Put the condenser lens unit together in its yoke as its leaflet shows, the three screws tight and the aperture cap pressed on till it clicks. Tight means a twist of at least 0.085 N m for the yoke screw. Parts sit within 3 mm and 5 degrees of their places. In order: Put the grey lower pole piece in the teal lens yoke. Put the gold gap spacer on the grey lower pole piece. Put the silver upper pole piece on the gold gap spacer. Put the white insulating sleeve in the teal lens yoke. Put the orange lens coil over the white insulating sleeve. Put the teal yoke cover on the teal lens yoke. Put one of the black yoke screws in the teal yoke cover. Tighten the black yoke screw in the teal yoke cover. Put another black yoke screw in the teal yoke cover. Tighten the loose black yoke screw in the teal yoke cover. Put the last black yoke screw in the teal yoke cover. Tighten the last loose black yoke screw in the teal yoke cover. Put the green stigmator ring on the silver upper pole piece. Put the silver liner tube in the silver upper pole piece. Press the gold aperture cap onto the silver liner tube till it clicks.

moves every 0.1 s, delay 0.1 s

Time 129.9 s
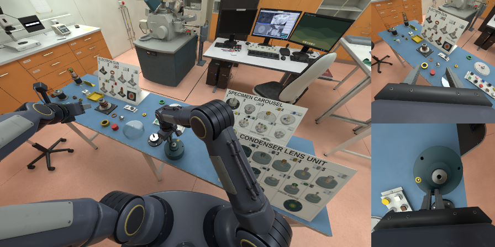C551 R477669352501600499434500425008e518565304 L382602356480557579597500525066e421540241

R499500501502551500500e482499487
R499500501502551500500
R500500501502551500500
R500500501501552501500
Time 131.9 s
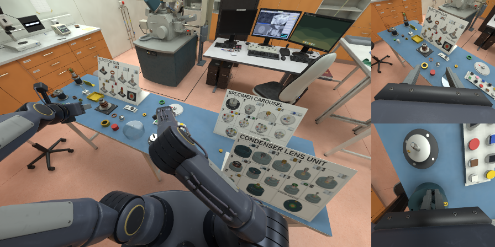C551 R477669353500600499554501584008e494573286 L382602356480557579597500525066e422540241

hold
R501500499500496500500
R501500499500478500500
R501499499500460500500
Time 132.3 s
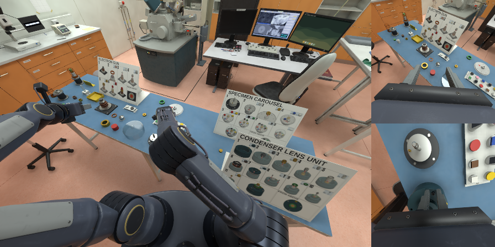C551 R477670353500600499549500587017e494573286 L382602356480557579597500525066e422540241

R501499499500450500500e510494507
R501499499500449500500
R501499499500448500500
R501499499500448501500
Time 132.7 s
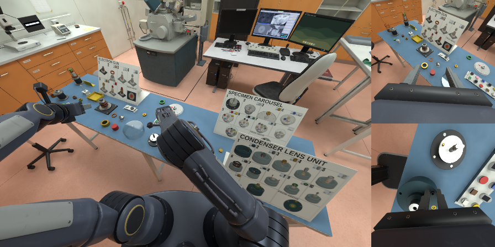C551 R477669353501600500477501597017e498570289 L382602356480557579597500525066e422540241

R501499499500448501500
R501499499500449500500
R501499499500449500500
R501500499500449500500
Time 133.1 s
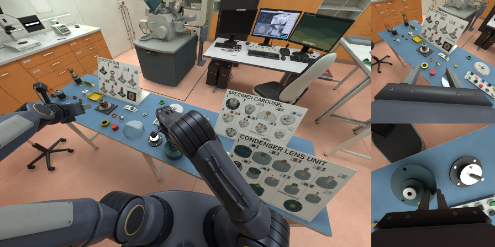C551 R477669353500600500415500553017e505567294 L382602355480557579597500525066e422540241

R501499499500449500500
R501499499500449500500e511499509
R501499499500449500500
R500499499500449500500
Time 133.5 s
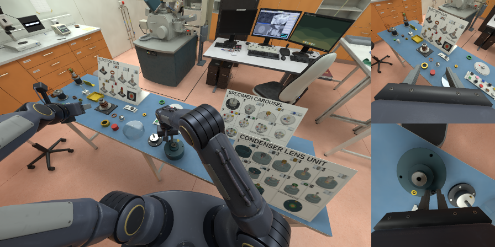C551 R477669353500600500403500478017e511565298 L382602355480557579597500525066e421540241

R501499499500449500500
R501500499500449500500
R501500499500448500500
R501499499500449500500
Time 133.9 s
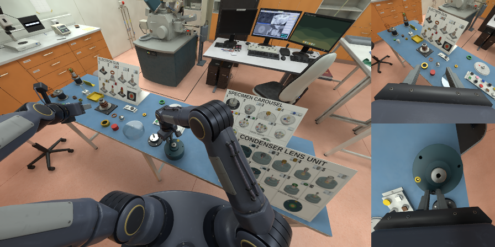C551 R477670353500600500446500416017e517565303 L382602355480557579597500525066e421540241

R501499499500449500500
R501499499499449500500
R501499499500450500500
R501499499500448500500
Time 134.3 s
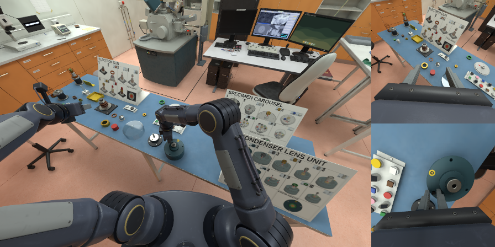C551 R477669353500600500521499402017e524567308 L382602355480557579597500525066e421540241

R500499498500449500500
R501500499500449500500e509506508
R501500499500448500500
R501499499500448500500
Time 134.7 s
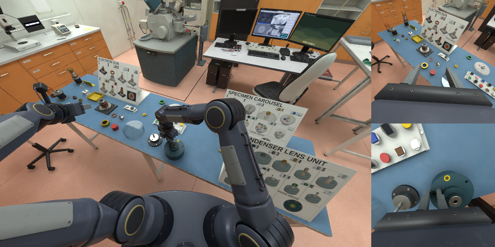C551 R477669353501600500584499445017e529569312 L382602355480557579597500525066e421540241

R501499499500450500500
R501500499499453500500
R500500499499471501500
R500499499500490501500
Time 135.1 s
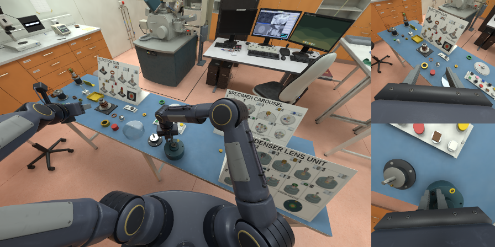C551 R477669353501600499599499514017e534572316 L382602355480557579597500525066e421540241

hold
R501499498500500500483
hold
hold
hold
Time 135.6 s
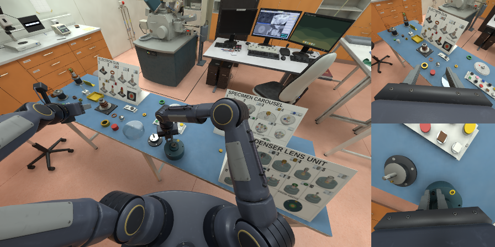C551 R477669353500600499598500518017e535573316 L382602355480557579597500525066e421540241

hold
hold
R500499499501504500500
R500499499501522500500
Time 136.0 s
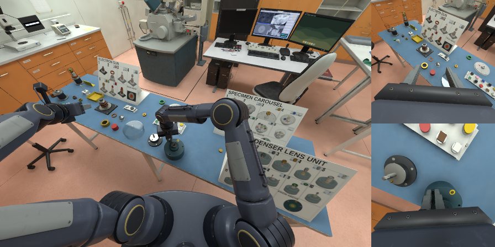C551 R477669352500600499598500517008e535573316 L382602355480557579597500525066e421540241

R500499499500541500500
R500499499500550500500
R500499499501551500500
R500499499501552500500
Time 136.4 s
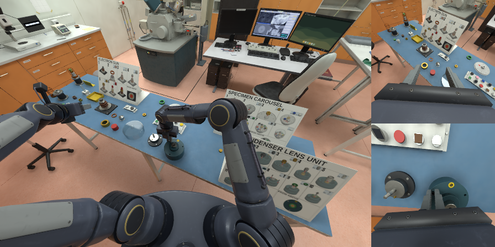C551 R477669353501600500594499467008e531571314 L382602355480557579597500525066e421540241

R500499499500551500500
R499499499500551500500
R499499499501551500500
R499499500501552500500e483495488
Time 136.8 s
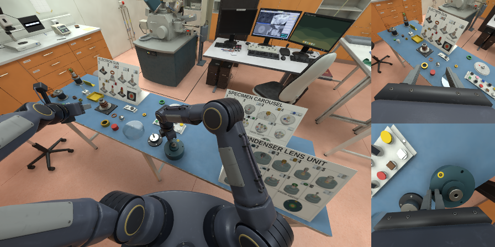C551 R477669352501600499544499410008e526568310 L382602355480557579597500525066e421540241

R499499500501552501500
R499499500501551501500
R499499500501552500500
R499499501501552500500
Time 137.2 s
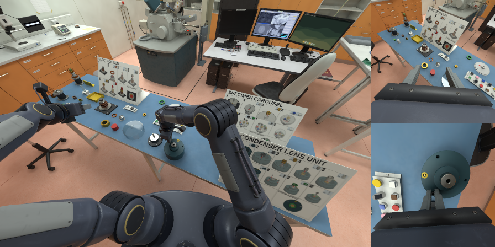C551 R477670352501600499468500405008e520566305 L382602356480557579597500525066e421540241

R499499501501551500500
R499499501501552501500
R499499501502552500500
R500499501502552500500
